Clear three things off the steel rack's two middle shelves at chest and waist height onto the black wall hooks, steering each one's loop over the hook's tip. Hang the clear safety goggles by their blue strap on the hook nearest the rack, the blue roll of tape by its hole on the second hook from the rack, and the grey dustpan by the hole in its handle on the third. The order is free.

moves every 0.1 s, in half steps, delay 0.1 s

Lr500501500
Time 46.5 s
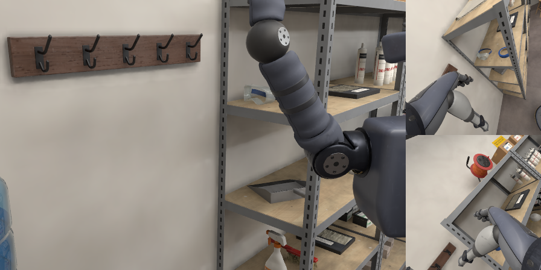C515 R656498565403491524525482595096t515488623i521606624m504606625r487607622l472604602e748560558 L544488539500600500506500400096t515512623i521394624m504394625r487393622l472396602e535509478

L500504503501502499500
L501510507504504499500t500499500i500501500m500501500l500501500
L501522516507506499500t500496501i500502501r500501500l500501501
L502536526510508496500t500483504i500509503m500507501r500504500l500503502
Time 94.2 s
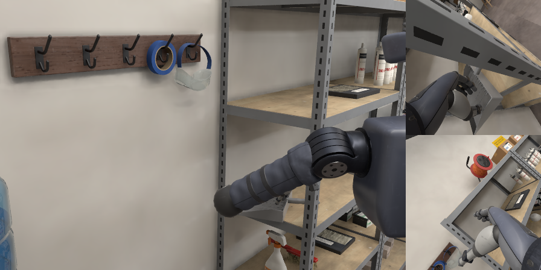C515 R655498565403491524525482595096t515488623i521606624m504606625r487607622l472604602e748560558 L575661614466590527445504417033t515477624i521429626m504429626r487428622l472427609e520624527

L508500541501534507500
L507500543503536509500
L508500544503536506500
L508500544503536506500
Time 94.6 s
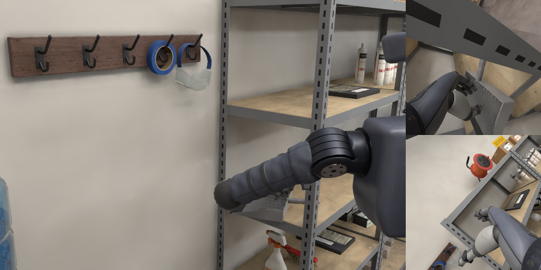C515 R656498565403491524525482595096t515488623i521606624m504606625r487607622l472604602e748560558 L577661623469588536425501433033t515477624i521429626m504429626r487428622l472427609e520620533

L507498543503536506500
L508500539501536507500
L507498534500536506500
L506500530498536504500
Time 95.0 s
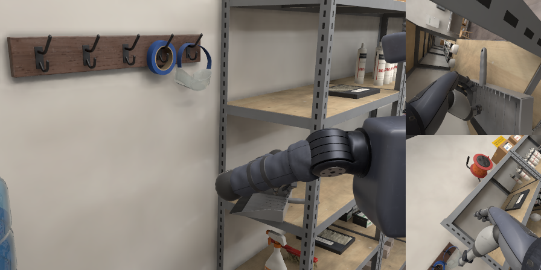C515 R655498565403491524525482595096t515488623i521606624m504606625r487607622l472604602e748560558 L579661632476586544411498455033t515477624i521429626m504429626r487428622l472427609e522615539

L505500526498536504500e509476527
L505500517497536503500
L504498513496536501500
L504502510493536501500
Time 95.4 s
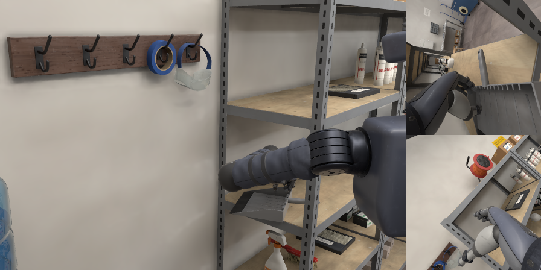C515 R655498565403491524525482595096t515488623i521606624m504606625r487607622l472604602e748560558 L581661637486587548402495480033t515477624i521429626m504429626r487428622l472427609e524612545

L507500510493536501500
L505500509493536501500
L505500509493536501500
L504500507493534501500
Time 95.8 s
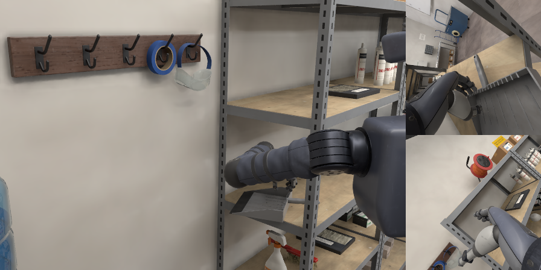C515 R656498565403491524525482595096t515488623i521606624m504606625r487607622l472604602e748560558 L582661639497589545400494506033t515477624i521429626m504429626r487428622l472427609e530611551

L504500507493530501500
L503500506496524501500
L501500504497518500500
L501500504499512501500
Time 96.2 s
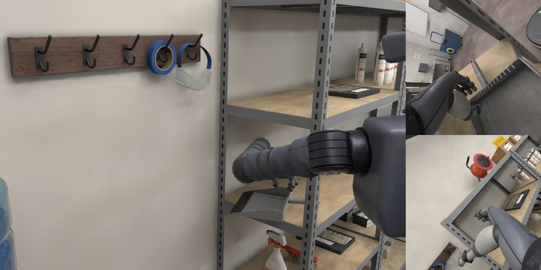C515 R656498565403491524525482595096t515488623i521606624m504606625r487607622l472604602e748560558 L583662640506591541404494527033t515477624i521429626m504429626r487428622l472427609e537610556

L501500501499508501500
L500500500
hold
hold
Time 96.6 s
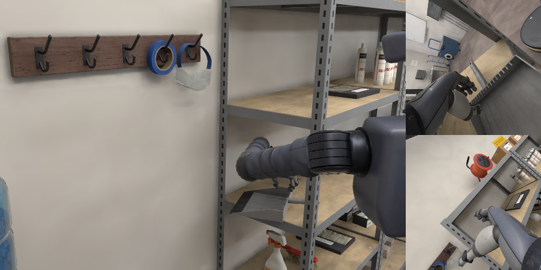C515 R656498565403491524525482595096t515488623i521606624m504606625r487607622l472604602e748560558 L584661641508591540405494532033t515477624i521429626m504429626r487428622l472427609e538609558

hold
L506502503
L513504505
L521508511500502500500
L526514514
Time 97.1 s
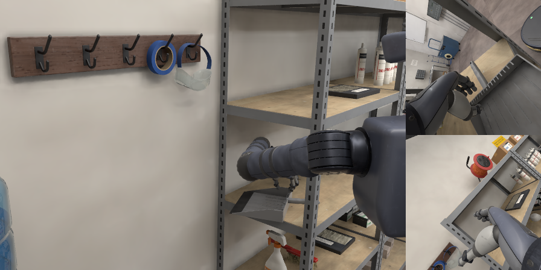C515 R655498565403491524525482595096t515488623i521606624m504606625r487607622l472604602e748560558 L585662642508591540405494532033t515477624i521429626m504429626r487428622l472427609e541609559

L526520517
L522524515
L515526513501500501500
L507530510
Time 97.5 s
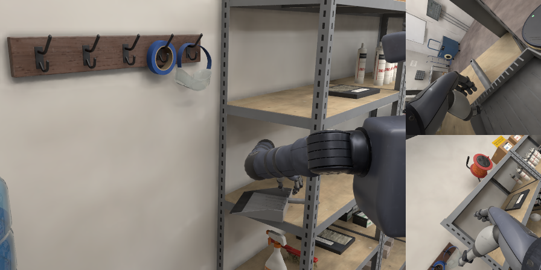C515 R656498565403491524525482595096t515488623i521606624m504606625r487607622l472604602e748560558 L590666645508591540406494533033t515477624i521429626m504429626r487428622l472427609e548610562

L501532507
L501532507
L501528507
L503524506
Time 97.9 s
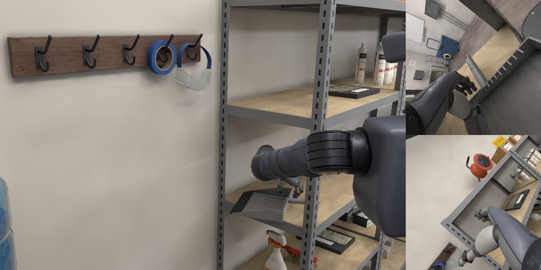C515 R655498565403491524525482595096t515488623i521606624m504606625r487607622l472604602e748560558 L591673647508591540406494533033t515477624i521429626m504429626r487428622l472427609e553612564

L501516504
L500510503
hold
hold
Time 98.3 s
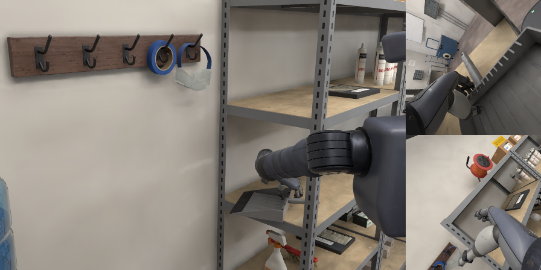C515 R656498565403491524525482595096t515488623i521606624m504606625r487607622l472604602e748560558 L591676648508591540406494532033t515477624i521429626m504429626r487428622l472427609e556612565

hold
L500500500t500495500i500507500m500505500r500505500l500505500
hold
Lt500495500i500507499m500505499r500505500l500505500
Lt500496500i500507499m500506499r500505500l500505500
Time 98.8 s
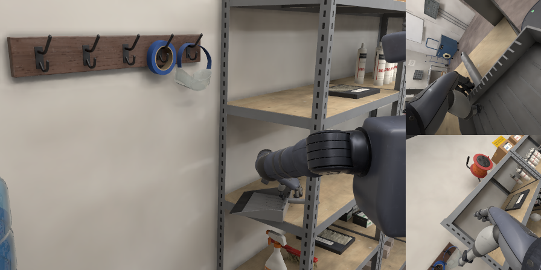C515 R656498565403491524525482595096t515488623i521606624m504606625r487607622l472604602e748560558 L591676648507591540406493532024t515473624i521435626m504434626r487433622l472431609e556612565

Lt500496500i500506500m500505500r500505500l500505500
Lt500496500r500505500l500505500
Lt500496500i500505500m500504500r500505500l500505500
Lt500496500i500501500m500505500r500505500l500505500
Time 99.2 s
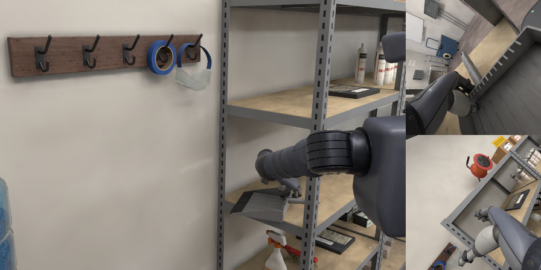C515 R656498565403491524525482595096t515488623i521606624m504606625r487607622l472604602e748560558 L591676648507591540406493533014t515468624i521441626m504439625r487439622l472437609e556612565

Lt500496500m500505500r500506500l500505500
Lt500496500m500505500r500506500l500505500
Lt500496500m500505500r500506500l500505500
Lt500496500m500505500l501504500
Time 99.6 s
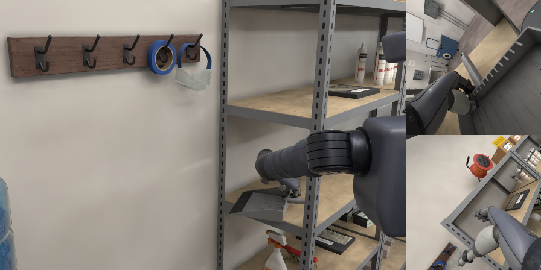C515 R656498565403491524525482595096t515488623i521606624m504606625r487607622l472604602e748560558 L591676648507591540406493533006t515464624i521442626m504445625r487445622l472443609e556612565

Lt500496500m500504500
Lt500496499i500503499m500501499r500503499l500503500
Lt501489496i499507498m500502498
Lt502482492i499510496m500504497r501503499
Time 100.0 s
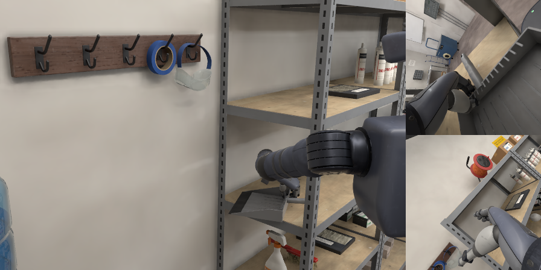C515 R656498565403491524525482595096t515488623i521606624m504606625r487607622l472604602e748560558 L591676648507591540406493533001t515461624i521445625m504447626r487448622l472448609e556612565

Lt502481492i499509497m500506497r501504498
Lm500507497
hold
hold
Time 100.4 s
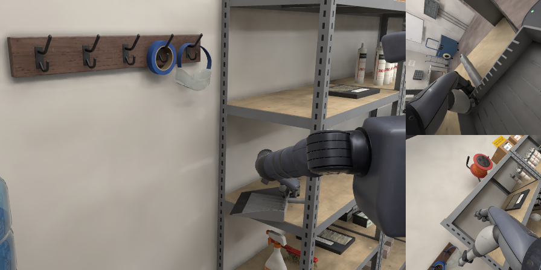C515 R656498565403491524525482595096t515488623i521606624m504606625r487607622l472604602e748560558 L591677648507591540406493533000t516460624i520447624m504448625r487449622l472449609e556612565

L501498501500496500500r501503499
L501498504500492500500
L503500509500484500500
L505498512500476500500
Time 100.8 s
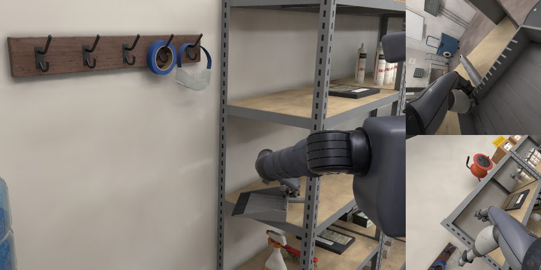C515 R655498565403491524525482595096t515488623i521606624m504606625r487607622l472604602e748560558 L591676649505591540404493527000t516460624i520447624m503448625r488449622l472449609e555612564

L506498516500470500500e483502494
L505498517500468500500
L505498520501466499500
L506498519501464499500
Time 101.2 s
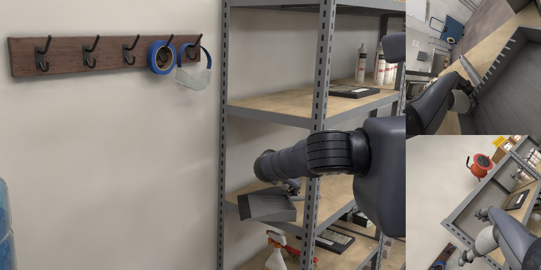C515 R655498565403491524525482595096t515488623i521606624m504606625r487607622l472604602e748560558 L592676653496591540400493504000t516460624i520447625m503448625r488449622l472449609e553613563

L506498519500464500500
L506496519500464500500
L505496517500466500500
L501498516501466499500
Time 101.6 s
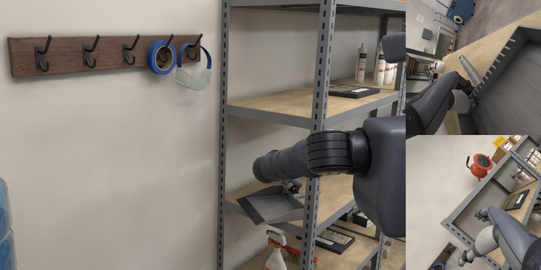C515 R656498565403491524525482595096t515488623i521606624m504606625r487607622l472604602e748560558 L593676657486591538403493479000t516460624i520447625m503448625r488449622l472449609e552613563

L497498514501464499500
L493498510500464500500
L490498507500464500500t500483493i500508497
L487498504500464500500
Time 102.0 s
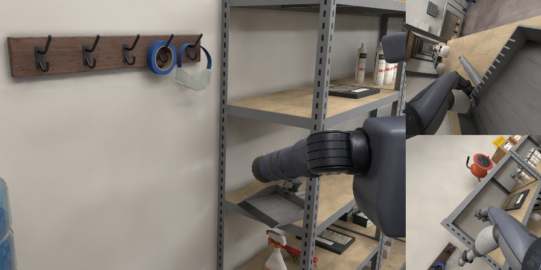C515 R655498565403491524525482595096t515488623i521606624m504606625r487607622l472604602e748560558 L591676659476591533411494454000t516460624i520447625m503448625r488449622l472449609e551612563

L487498504500464500500e491490503
L486498505500466500500
L487498504500468500500
L489500502500472500500
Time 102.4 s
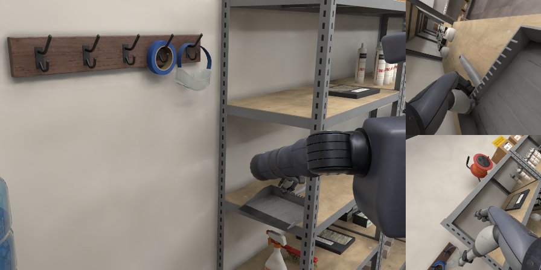C515 R656498565403491524525482595096t515488623i521606624m504606625r487607622l472604602e748560558 L588676659469591526425493434000t515460624i521447625m503448625r488449622l472449609e550611563

L494498503500480500500
L496498501500488500500
L497498500500494500500
hold
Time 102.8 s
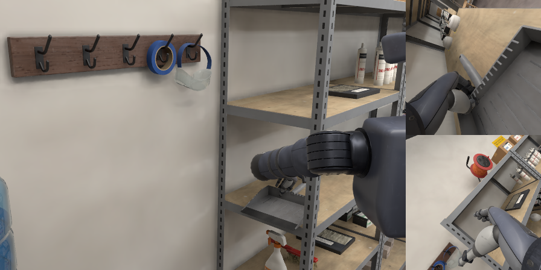C515 R656498565403491524525482595096t515488623i521606624m504606625r487607622l472604602e748560558 L587676660467591523432493427000t515460624i521447625m503448625r488449622l472449609e551611563

hold
L500500500t500487495i500506497m501505497r500502499
Lt500496498i500502499m500502499r500501500
Lt500501500i500499500m500499500r500499500l500499500
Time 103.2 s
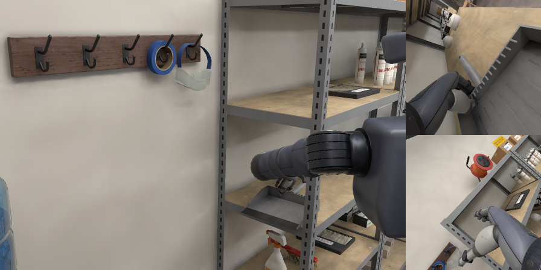C515 R655498565403491524525482595096t515488623i521606624m504606625r487607622l472604602e748560558 L587676660467591523432493427000t515461624i521446624m504448625r488449622l472449609e551611563

Lt500502500i500498500m500498500r500497500l500497500
Lt500503500i500497500m500496500r500496500l500496500
Lt500504500i500496500m500495500r500495500l500495500
Lt500505500i500495500m500492500r500491500l501493500
Lt500503500i500496501m500494500l500493500
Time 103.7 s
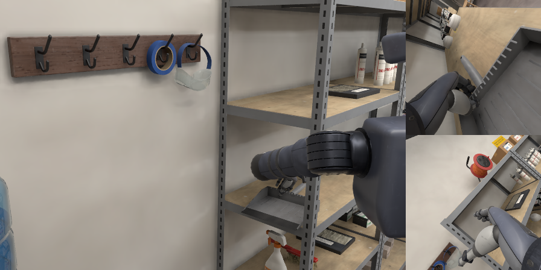C515 R656498565403491524525482595096t515488623i521606624m504606625r487607622l472604602e748560558 L587676660467591523432493427008t515465624i521442625m504443625r488444622l472444609e551611563

Li500497501l500493500
hold
L501498499t500502500i500498500m500499500r500499500l500497500
L503492497r500499500
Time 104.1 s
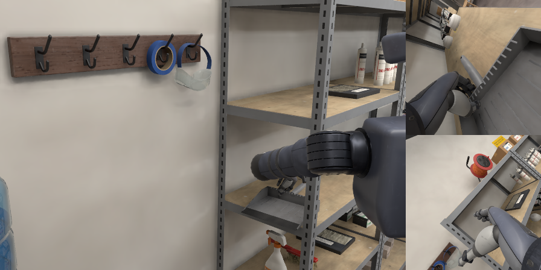C515 R656498565403491524525482595096t515488623i521606624m504606625r487607622l472604602e748560558 L587676660467591523432493427014t515467624i521439625m504438625r488438622l472436609e551611563

L503482497t500504501i500496500m500497500r500497500l500497500
L506468495r500497500
L509456492t500505500i500496500m500496500r500495500l500495500
L510448493i500497500m500497500
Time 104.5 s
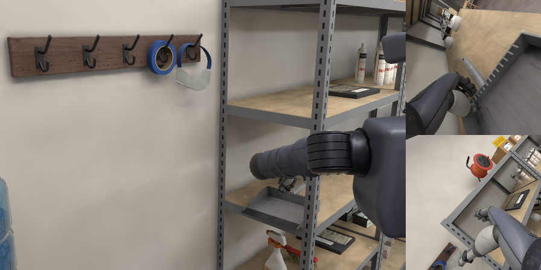C515 R656498565403491524525482595096t515488623i521606624m504606625r487607622l472604602e748560558 L588671659467591523432494427021t515471625i521435625m504435625r488435622l472433609e548609563

L510450493t500503500i500497500m501497500r500497500l500497500
L509462495t500504500i500496500m501495500r500496500l500496500
L504474496m500496500
L503488497
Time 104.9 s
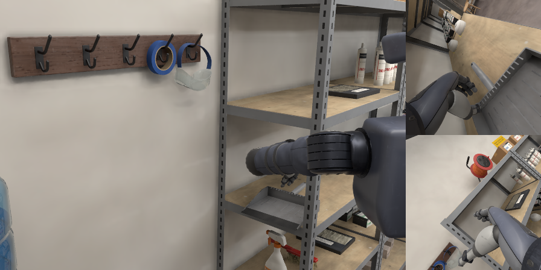C515 R656498565403491524525482595096t515488623i521606624m504606625r487607622l472604602e748560558 L590662658466591523432494427028t515475624i521431625m504431625r488431622l472429609e546607563

hold
hold
L500502500499500496500
L499504499495500491500
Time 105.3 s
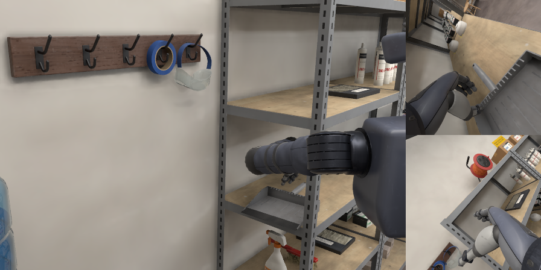C515 R656498565403491524525482595096t515488623i521606624m504606625r487607622l472604602e748560558 L590661657468592523432494427033t515477624i521429625m504429625r488429622l472427609e546606563

L496506498491500484500
L494508497488500478500
L493512495485500473500
L493514495484500471500
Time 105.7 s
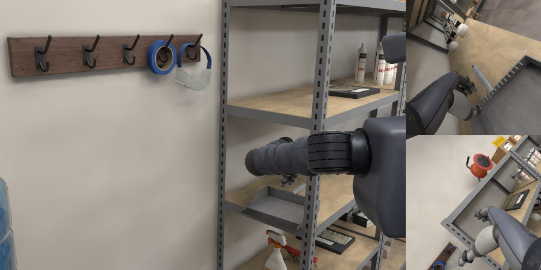C515 R656498565403491524525482595096t515488623i521606624m504606625r487607622l472604602e748560558 L590663656482597514432498427033t515477624i521429625m504429625r488429622l472427609e546607563

L494518497487500474500
L496522498489500480500
L497528500495500488500
L497530500
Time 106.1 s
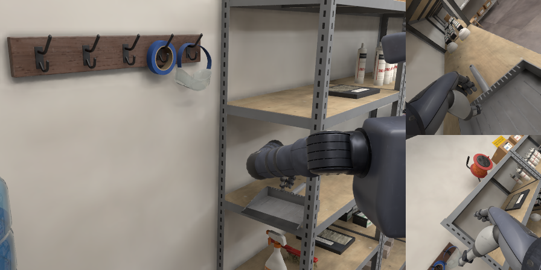C515 R655498565403491524525482595096t515488623i521606624m504606625r487607622l472604602e748560558 L589668656497600507432503427033t515477624i521429625m504429625r488429622l472427609e548610562

L499534499499500499500
L500534500e514504503
L501530501e514504503
L499526501
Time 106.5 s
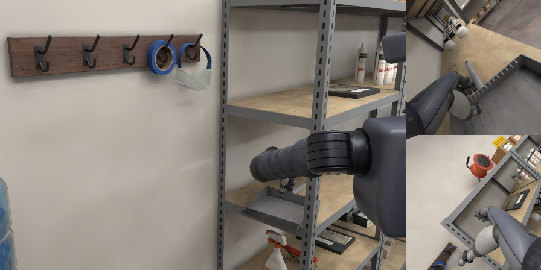C515 R655498565403491524525482595096t515488623i521606624m504606625r487607622l472604602e748560558 L589675656497600506432503427033t515477624i521429625m504429625r488429622l472427609e551612563

L500520500
L500512500
hold
hold
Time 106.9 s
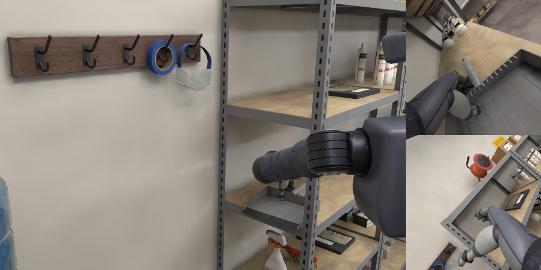C515 R656498565403491524525482595096t515488623i521606624m504606625r487607622l472604602e748560558 L589678656497600506432503427033t515477624i521429625m504429625r488429622l472427609e552613563

Lt500496500i500504500m500504500r500505500l500505500
Lt500495500i500505500m500505500
Lt500495500i500505500m500505500r500505500l500505500
Lt500496500i500505500m500505500r500505500l500505500
